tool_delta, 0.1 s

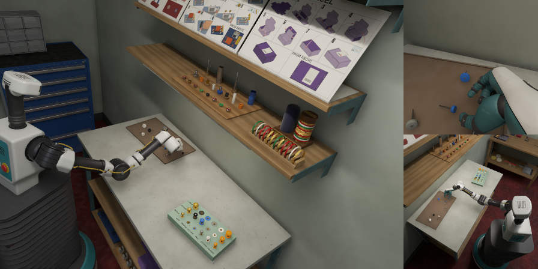R -53 1132 1476, -44 77 46, 73 1 69, 18, tips 15 24 124, 16 70 126, 6 44 74, -10 40 66, -22 39 59. Base. Camera 1189, 7 57 82, 99 -13 0

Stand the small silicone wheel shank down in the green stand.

R504499510500500500499t500500500i499498499m500500500r500500500l500500500
